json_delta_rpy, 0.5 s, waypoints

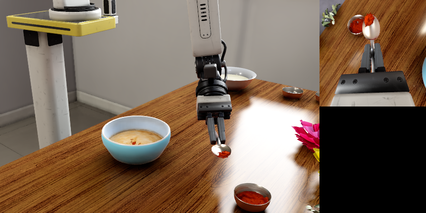R 572 -127 83, 42 -71 -56, -88 -48 -5, 7. Camera 766 -730 404, -44 81 -38, 88 48 1

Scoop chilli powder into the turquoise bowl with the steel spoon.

{"arm": {"position": {"x": -95.1, "y": 30.8, "z": 14.9}, "rotation": {"roll": 0.3, "pitch": 0.5, "yaw": -29.4}, "grip": 0.00}}
